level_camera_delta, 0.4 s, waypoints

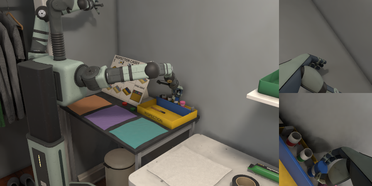R 237 668 1545, 2 100 1, 66 -2 75, 25, tips 12 20 104, 21 58 105, 5 58 105, -8 36 47. L -282 127 1844, 26 58 77, 19 75 -63, 80, tips 12 7 104, 18 -85 106, 3 -86 105, -11 -86 102. Base. Camera 757, 0 38 93, 100 0 0

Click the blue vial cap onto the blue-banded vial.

R500504500500500500485t503525491i498487496m500488495r500500500 L500500500500500500499t500500500i500500499m500500500r500500500 B500500500
